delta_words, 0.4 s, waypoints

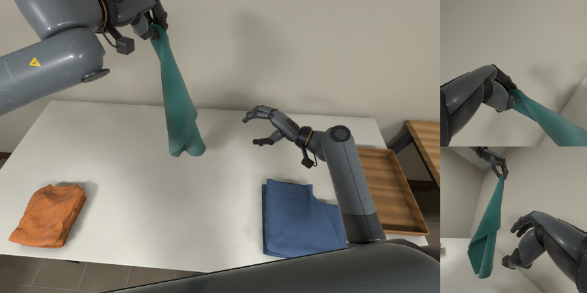R 100 523 412, -78 60 19, -38 -69 61, 60, tips 16 8 123, 27 84 124, 6 85 124, -16 85 121. L -141 258 481, 12 87 47, -44 47 -76, 0, tips 16 -43 121, 24 -56 124, 6 -56 124, -13 -51 121. Base. Head -9 56. Camera 1670, 0 83 56, 100 0 0

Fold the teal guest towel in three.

R right 1 up 2 near 4 tipnear 5 cw 2 tipleft 6 open 1t500500500i500500500m500500500r500500500 L up 1 near 6 cw 8t506474486i499517492m500509496r500500500 B500500500 E500499
